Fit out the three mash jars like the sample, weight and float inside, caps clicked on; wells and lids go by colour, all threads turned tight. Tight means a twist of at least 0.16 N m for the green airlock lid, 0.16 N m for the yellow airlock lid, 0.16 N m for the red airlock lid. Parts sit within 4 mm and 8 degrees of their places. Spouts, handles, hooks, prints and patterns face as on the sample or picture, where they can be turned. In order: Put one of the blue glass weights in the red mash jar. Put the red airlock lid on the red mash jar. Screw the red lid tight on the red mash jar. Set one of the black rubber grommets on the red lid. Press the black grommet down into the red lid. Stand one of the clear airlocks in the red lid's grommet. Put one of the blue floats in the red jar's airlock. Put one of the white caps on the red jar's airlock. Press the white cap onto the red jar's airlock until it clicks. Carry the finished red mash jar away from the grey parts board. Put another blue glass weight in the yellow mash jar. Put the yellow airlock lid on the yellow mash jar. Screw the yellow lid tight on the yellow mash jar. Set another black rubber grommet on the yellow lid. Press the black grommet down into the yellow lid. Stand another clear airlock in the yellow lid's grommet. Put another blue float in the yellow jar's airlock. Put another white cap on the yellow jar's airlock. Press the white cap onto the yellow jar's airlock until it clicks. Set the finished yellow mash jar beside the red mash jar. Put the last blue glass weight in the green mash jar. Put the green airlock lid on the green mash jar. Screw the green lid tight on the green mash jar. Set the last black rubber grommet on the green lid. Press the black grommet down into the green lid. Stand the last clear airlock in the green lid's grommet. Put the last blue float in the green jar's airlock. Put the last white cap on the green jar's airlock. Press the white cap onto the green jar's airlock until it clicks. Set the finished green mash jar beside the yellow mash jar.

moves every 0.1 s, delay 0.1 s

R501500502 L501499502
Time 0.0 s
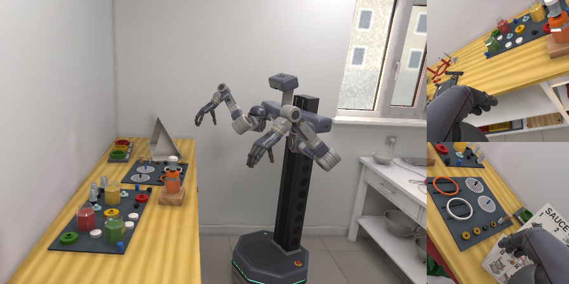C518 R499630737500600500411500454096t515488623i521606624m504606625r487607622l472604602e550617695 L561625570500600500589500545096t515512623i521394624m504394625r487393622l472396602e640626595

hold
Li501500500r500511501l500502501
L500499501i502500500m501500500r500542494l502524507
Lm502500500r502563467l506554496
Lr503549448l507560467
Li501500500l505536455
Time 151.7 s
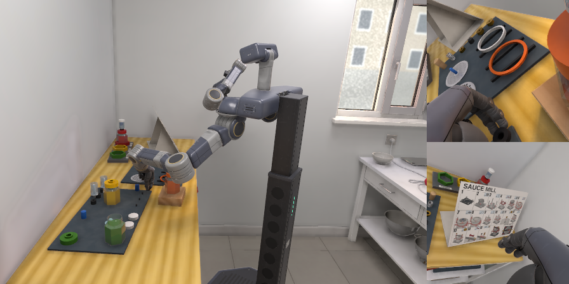C518 R515590726500600500414500551096t515488623i521606624m504606625r487607622l472604602e507578660 L434681612500600501492501400015t515469623i524439625m506438624r490460562l479461556e481621530

L475474478500485500500m500507497r500499497l500500498e502484490
L472472475500483500500e502483490
L471472475500483501500e501483492
L472472475500483501500r500499498l500499499e501484493
L471472475500483500500e499484495
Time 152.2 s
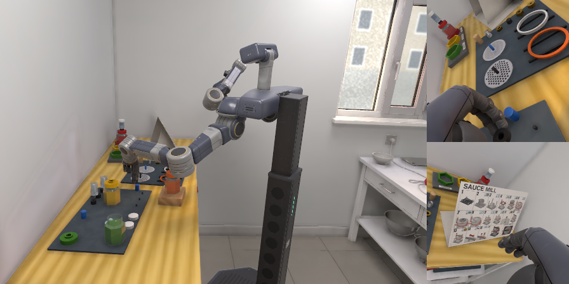C518 R515590725500600500414500551096t515488623i521606624m504606625r487607622l472604602e507578660 L421668600500600500518500402014t515468623i523440625m506440625r490459558l479461553e482613525

L471473475500483500500e497483497
L471475475500483500500r499499499l500499499
L472480475499484500500
L476487479499487500500
L482495485500490501500
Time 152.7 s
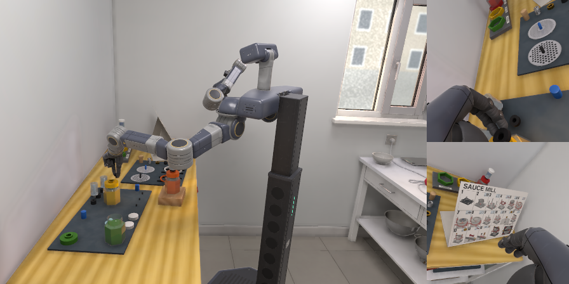C518 R515590726500600500414500551096t515488623i521606624m504606625r487607622l472604602e507578661 L403654584501600500550499413014t515468623i523440625m506440625r490458556l478459551e481605523

L490499491500494501500
L497500496
hold
hold
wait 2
L502505500e500500500
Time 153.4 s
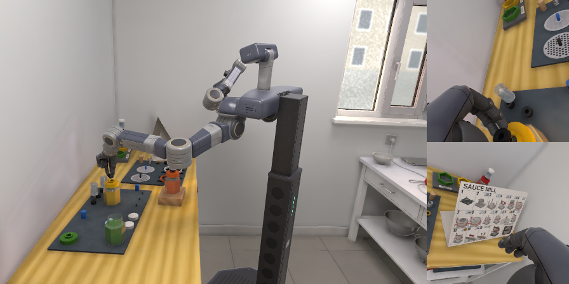C518 R515590726500600500414500551096t515488623i521606624m504606625r487607622l472604602e507578661 L399654581500600500556500417014t515468623i523440625m506440625r490458556l478459551e480604524

L503510500501500500500
L502511500
L502510500
L502506500
L502505500
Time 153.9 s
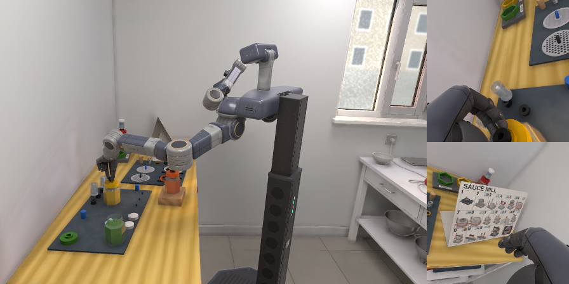C518 R515590726500600500414500551096t515488623i521606624m504606625r487607622l472604602e507578661 L399658581500600501556501417013t515468623i523440625m506440624r490458556l478459551e481606524

hold
hold
L501503500t502488497i500505498m500504499r500499500l500499500
L501502500t501496499i500502500m500501500
L502501500t500501500i500499500m500499500r500501500l500501500
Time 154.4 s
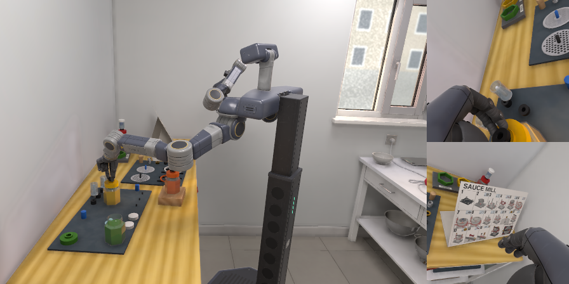C518 R515590726500600500414500551096t515488623i521606624m504606625r487607622l472604602e507578660 L399658581500600501556501417013t515468623i523440625m506440624r490457556l478458551e481606524

L502500500t500502500i499498500m500498500r500501500l500501500
Lt500503500i499497500m500497500
L502497500t500503500i500496500m500496500
L502492500t500507500i500491500m500491500r500500503l501500503
L502488501i501493500m500492500r500501504l501501503
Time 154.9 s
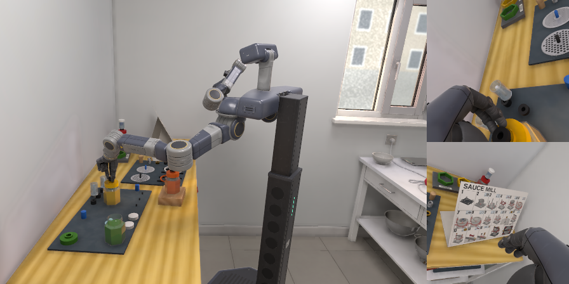C518 R515590726500600500414500551096t515488623i521606624m504606625r487607622l472604602e507578661 L399657581500600501556500417023t515473624i523435625m506435624r490458556l478459551e481606524

L502487501t500503501m500495501r500501507l501501506
L501488501
Lr500500504l501501504
Lr500500502l500500502
L502499500r500500502
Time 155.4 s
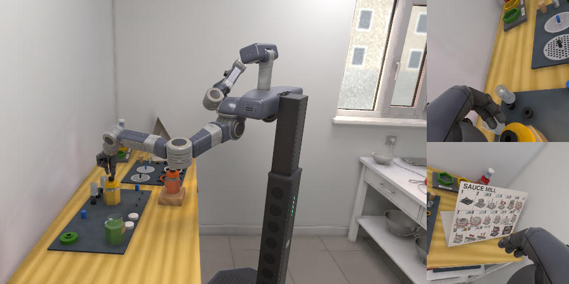C518 R515590726500600500414500551096t515488623i521606624m504606625r487607622l472604602e507578661 L399653581500600501556500417034t515477625i524429625m506428625r490459564l479461558e481604523

Ll500500501
Lt500501500
hold
L504499497
L508500490e507498494
L509500487
L508499489
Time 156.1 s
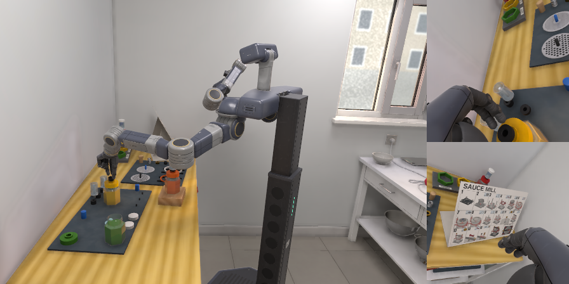C518 R515590726500600500414500551096t515488623i521606624m504606625r487607622l472604602e507578661 L401653578500600501556500417035t515478625i524429625m506428625r490459566l478461560e482604522

L506501494
L503504498
L501507500
L501508501
L502509500
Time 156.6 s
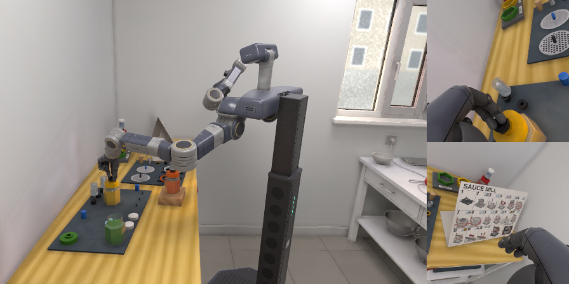C518 R515590726500600500414500551096t515488623i521606624m504606625r487607622l472604602e507578661 L402654576500600501556501417034t515478625i524430625m506429625r490459566l478461560e485605520

L502512499
L501513499i500499501m501499501
L501515499i500498501
L502515499m501498502
L502514498
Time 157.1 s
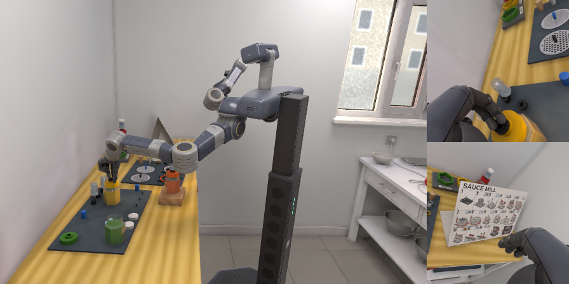C518 R516590726500600500414500551096t515488623i521606624m504606625r487607622l472604602e507578660 L402656576498600503556503418033t515478625i524431625m506431624r490459566l478461560e485607521

hold
Li500496502m500496503
Lm500495503
L502508498t500504500i500490502m500489503
L502499498i500489501m500488503e497492500
L498493503i500489500m501488502e494489502
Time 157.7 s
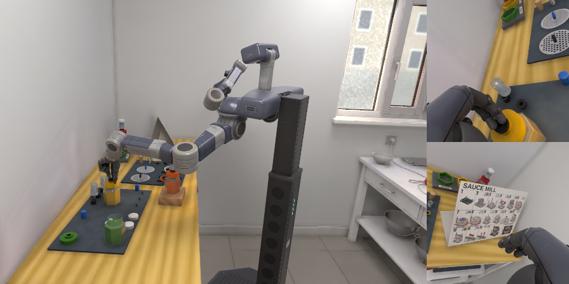C518 R516590726500600500414500551096t515488623i521606624m504606625r487607622l472604602e507578660 L403656576499600502556502417037t514480625i523428626m506428625r490459566l478461560e485607521

L493490513499498499500e489489506
L488489525499497500500i500502500e481490513
L482491535499495501500i500505500m500504499e474490520
L477498541499494501500m499506499e468492528
L474509543499494500500e468499534
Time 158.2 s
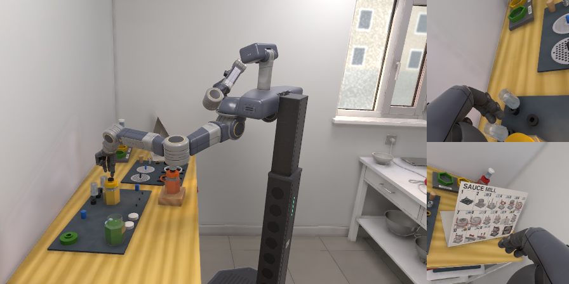C518 R515590726500600500414500551096t515488623i521606624m504606625r487607622l472604602e507577661 L395653587500600500561500421046t514482625i523423626m507421626r490459566l478461560e478602525

L475517542500494500500e471504536
L477521540500494501500e475507536
L481519533500495501500e481506532
L488514524500496501500
L494508513
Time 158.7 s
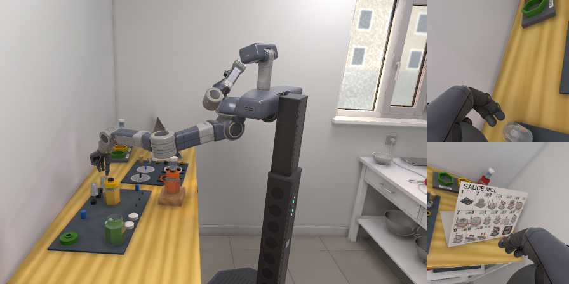C518 R515590726500600500414500551096t515488623i521606624m504606625r487607622l472604602e507578660 L382662608501600500569499427044t514482625i523424626m506424626r490459566l478461560e463603543

L499503505
hold
hold
L501499500
L501503500
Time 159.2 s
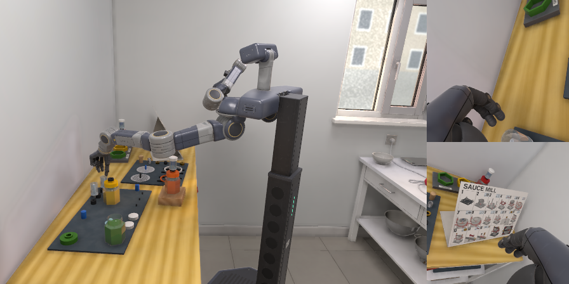C518 R515590725500600500414500551096t515488623i521606624m504606625r487607622l472604602e507578660 L380663610500600500570500428044t514482625i523424626m506424626r490459566l478461560e461604547

L501509500
L502514499
L502517499
L502517499
L502516500
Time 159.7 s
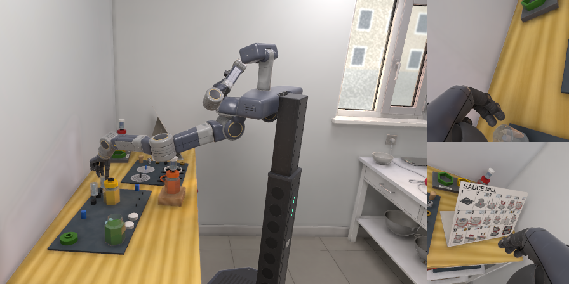C518 R515590726500600500414500551096t515488623i521606624m504606625r487607622l472604602e507578660 L380670609500600500569500428044t514482625i523424626m506424626r490459566l478461560e462608547

L501511501
hold
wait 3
L502499500
hold
L502499500
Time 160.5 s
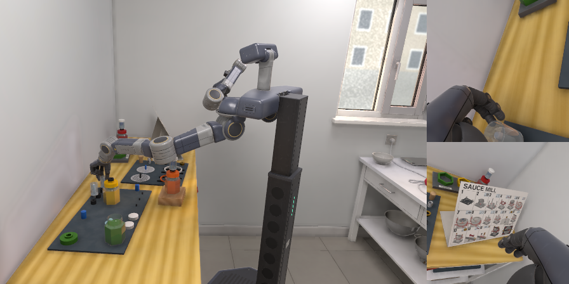C518 R515590726500600500414500551096t515488623i521606624m504606625r487607622l472604602e507578660 L380674609500600500570500428044t514482625i523424626m506424626r490459566l478461560e462611549

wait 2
Lt501495500i500506500m500506500
hold
Lt500495500i500507500m500506500
Lt500496500i500507500m500506500
Lt500495500i500507500m500506500
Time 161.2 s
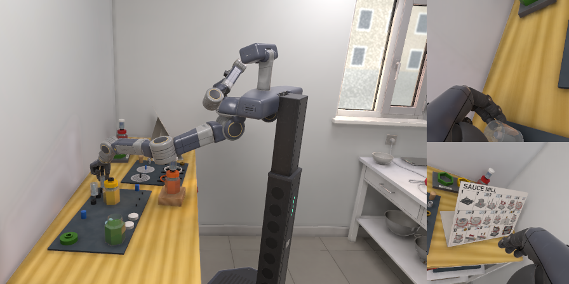C518 R515590726500600500414500551096t515488623i521606624m504606625r487607622l472604602e507578660 L380674609500600500570500428032t515477625i523431626m506430626r490459566l478461560e462611548

Lt500500499i500502499m500506499
Lt501492498i500505498m500503498
Lt502479495i499510497m500507497r500500498l501500498
Lt503468490i498515496m500512495r500500497
Lt503468489i497516495m499514494r500500497l501500497
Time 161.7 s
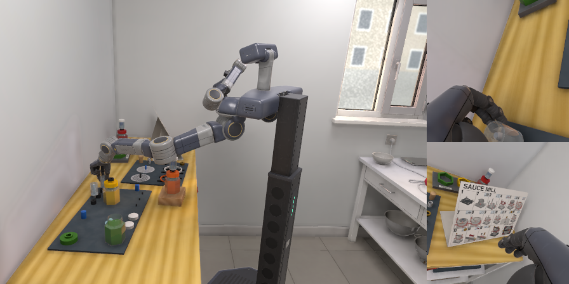C518 R515590726500600500414500551096t515488623i521606624m504606625r487607622l472604602e507578660 L380675609500600500570500428027t515475624i524434626m506434625r490459565l479461559e462611548

L502494499t503468488i497518494m499515493r500500497
L504486497500499500500r500500497l501500497
L508477490500498500500t503469489m500515494r500500497e503484486
L513470481500496500500r500500497l500500498
L516465475500495500500r500499497l500500498
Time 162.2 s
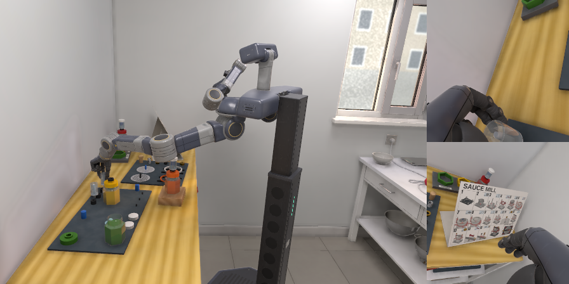C518 R515590726500600500414500551096t515488623i521606624m504606625r487607622l472604602e507578660 L382668606500600500571500430026t515474624i524434626m506434625r490460560l479461555e463607545

L518463473500495500500
L519462472500495500500r500499498l500499498
L520462472500495500500e518478475
L520465472500495500500e522478475
L520471471500495499500r499499499l500499499e522484478
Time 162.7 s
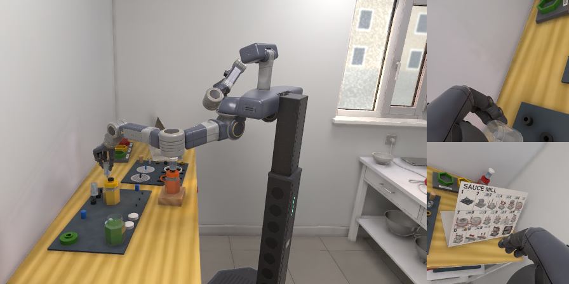C518 R515590725500600500414500551096t515488623i521606624m504606625r487607622l472604602e507577660 L392648591499600500578500437026t515475624i524434626m506434625r490459557l479460552e473596529

L517481474500496499500e519490482
L513493480500497500500
L509500488
hold
L502500500500500499500
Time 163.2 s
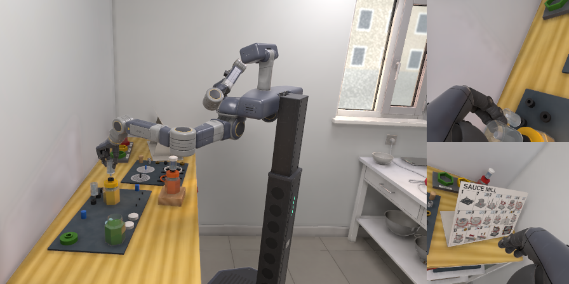C518 R515590725500600500414500551096t515488623i521606624m504606625r487607622l472604602e507578661 L399642580499600500581500442026t515475624i524434626m506434625r490458556l478459551e483592520

L501499501
hold
L501501501
L500506502
L499510503501500500500
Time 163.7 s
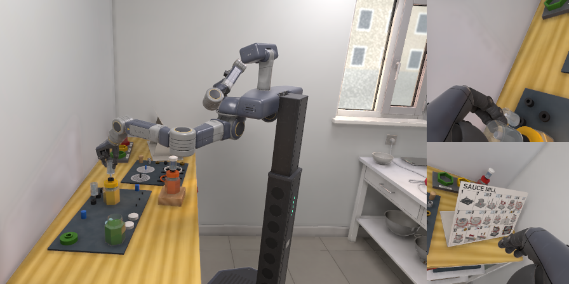C518 R515590726500600500414500551096t515488623i521606624m504606625r487607622l472604602e507578661 L399643581500600500581500442026t515475624i524434626m506434625r490458556l478459551e483592520

L500512502
L501513500500500500500
L502512500
L502517500
L501520500e498506502
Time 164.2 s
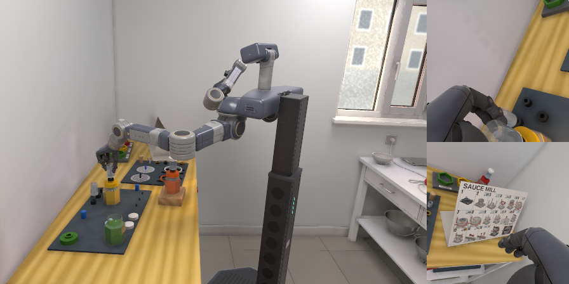C518 R516590726500600500414500551096t515488623i521606624m504606625r487607622l472604602e507578660 L398648582500600501581501442025t515475624i524434626m506435625r490458556l478459551e483595521

L501518499
hold
hold
hold
L502506500t501483496i499509498m500507498
L502503500t501500500i500501500m500501500
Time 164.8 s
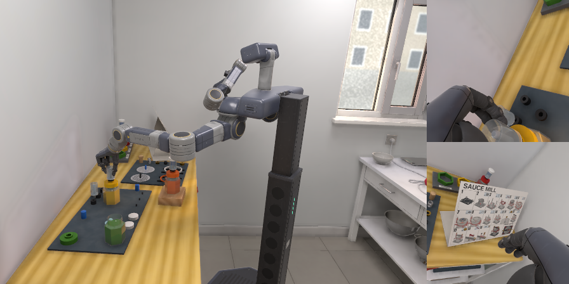C518 R515590726500600500414500551096t515488623i521606624m504606625r487607622l472604602e507578660 L398651581499600501581501442025t515475624i524435625m506435624r490458556l478459551e482597521

L502501500t500501500i500498500m500499500
L502498500t500502500i500497500m500497500
L503490500t500503500i500496500m500496500
L503483500t500506499i500492500m500492500r500501502l500501502
L502479500i499493500r501503503l501502503
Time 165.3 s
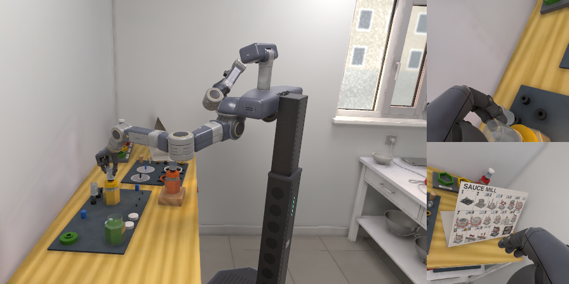C518 R515590725500600500414500551096t515488623i521606624m504606625r487607622l472604602e507578660 L398650581501600501581500442032t515479625i525432626m505432625r490458556l478459551e482596521

L501478500t500502500r500501506l501501505
L501480500m501498501r500500504e497489501
L501484501r500501503l500500502e499489501
L502491500r500500502l500500502
L502496500r500500502
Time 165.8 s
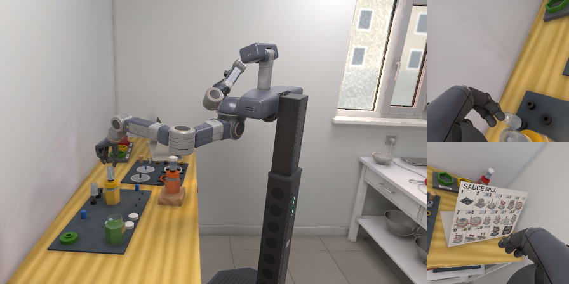C518 R515590726500600500414500551096t515488623i521606624m504606625r487607622l472604602e507578661 L398640581500600501581500442044t515483624i524425626m506424626r490460562l479461556e482590521

Lr500500502l500500502
Lr500500502
L502499502t500495500i500505500m500505500l501500502
L507496509i500506500m500506500
L513495517t500495500
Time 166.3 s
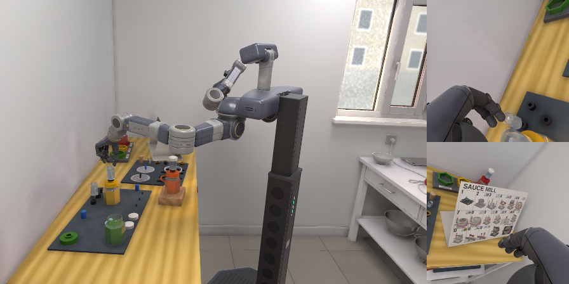C518 R515590725500600500414500551096t515488623i521606624m504606625r487607622l472604602e507578661 L398639582501600501581500442038t515480624i524427626m506427626r490460566l479461559e482590521

L519506526t500496499m500502499
L523520532t501487497i499507498m500507497r500500498l500500498e495500504
L524532534t500496499i500503499m500503499r500499500l500500499
L523539532t500503501i500498500m500499501r500500501l500500501
L522542530l500500501
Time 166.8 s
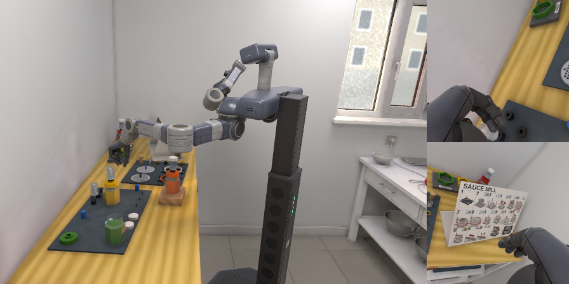C518 R515590726500600500414500551096t515488623i521606624m504606625r487607622l472604602e508578661 L408648597501600501581500442022t515471623i523434624m506434624r490460565l479461559e481590522

L521542529500500501500
L520540528t500501500m500499500e488520513
L519537526e488520515
L515529520
L510519513
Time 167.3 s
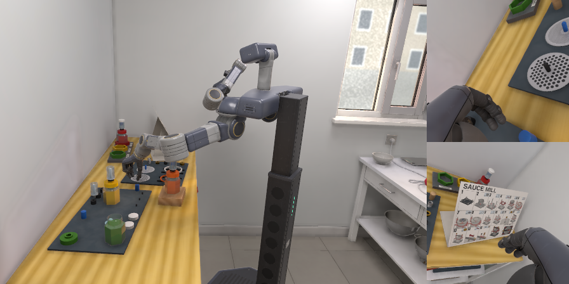C518 R515590726500600500414500551096t515488623i521606624m504606625r487607622l472604602e507577660 L418670612500600500581500442030t515476624i523431625m506431625r490460566l479461560e475600527

L505509506
hold
hold
hold
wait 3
L501499500
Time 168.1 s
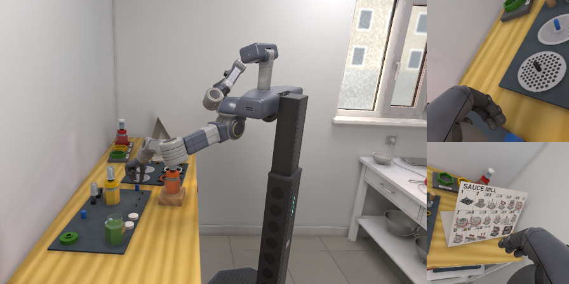C518 R515590726500600500414500551096t515488623i521606624m504606625r487607622l472604602e507578660 L420674614500600500581500442030t515476624i523431625m506431625r490460566l479461560e474605529

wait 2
L501506500
L501512500
L502513500
L502511501
L501507500
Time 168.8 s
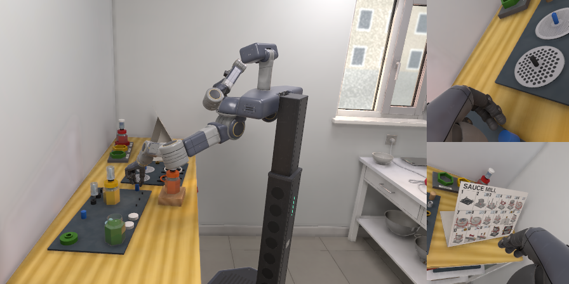C518 R515590726500600500414500551096t515488623i521606624m504606625r487607622l472604602e507578660 L420679614500600500581500442030t515476624i523431625m506431625r490460566l479461560e475608530

hold
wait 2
Lt500496500i500504500m500505500
hold
Lt500496500i500504500m500505500
Lt500496500i500504500m500505500
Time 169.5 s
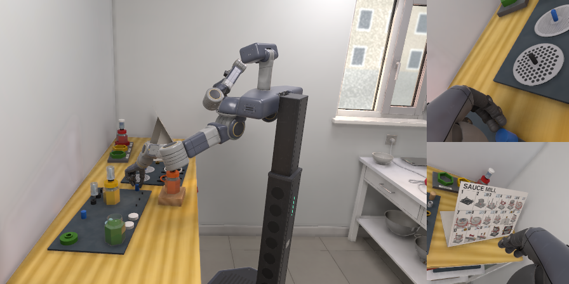C518 R515590726500600500414500551096t515488623i521606624m504606625r487607622l472604602e507578660 L420680614500600500581500442024t515473624i523433625m506435625r490460566l479461560e475609530

Li500504500m500505500
Lt500497500i500504500m500505500
Lt500501500i500504500m500500499
Li500505500m500499499
Lt500497499i500500499m500502499
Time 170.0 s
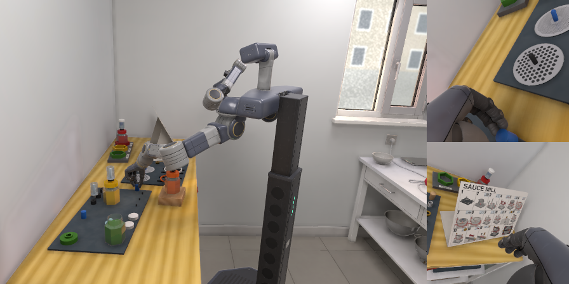C518 R515590726500600500414500551096t515488623i521606624m504606625r487607622l472604602e507578660 L420680614500600500581500442017t515471624i523439625m507440626r490460566l479461560e475609530

Lt500491498i500501499m500505499r500500498l500500499
Lt501490498r500500497l501500497
Li499503499m499505499r500500497
L501494500500499500500t500491498i499504499r500500497l501499497
L499485498500498500500m500506498r500500497
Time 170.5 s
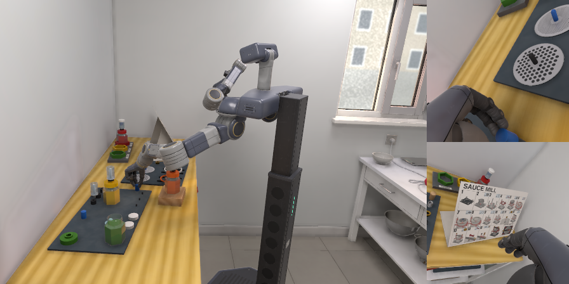C518 R515590726500600500414500551096t515488623i521606624m504606625r487607622l472604602e507578660 L420680614500600500581500442015t516469624i524439625m506440625r490460563l479461557e475609530

L496473493500494500500r500500497l500500498e498483497
L493462487499489500500r500500497l500500498e499478495
L490455484500485500500m499506497l500500498e501477494
L489452482500484500500t500490497r500499497l500499498e501475495
L488451480500483500500t500489497i499504499l500499498e501473496
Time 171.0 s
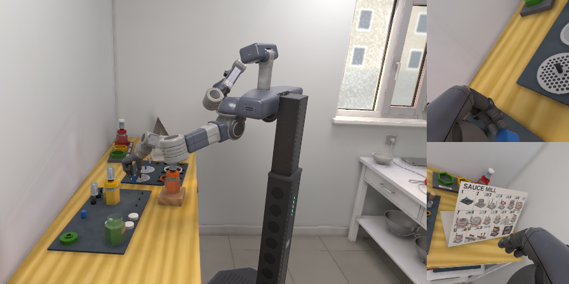C518 R515590726500600500414500551096t515488623i521606624m504606625r487607622l472604602e507578660 L416665609500600500589500455015t516469624i523439625m507440625r490460559l479460554e475600527

L486452478500483500500l500499498e501474497
L484455476499483500500t500488496i499505498m500507497r499499499e501475499
L483458473499483500500l500499499e502477499
L480465470500484500500r500498499e503480499
L478477466500484500500t500488497
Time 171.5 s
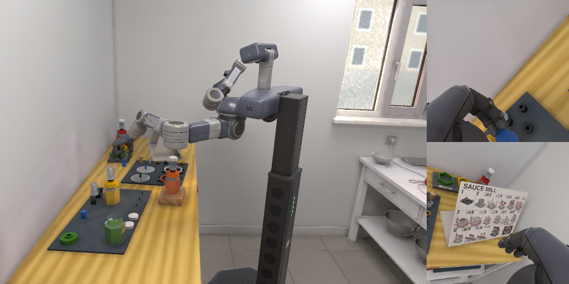C518 R515590726500600500414500551096t515488623i521606624m504606625r487607622l472604602e507578660 L408640596500600500599500485014t516469624i523440625m506441625r490459557l478458551e477587525

L480488468500486500500
L485497476499490500500
L491501486499494501500
L497501495
hold
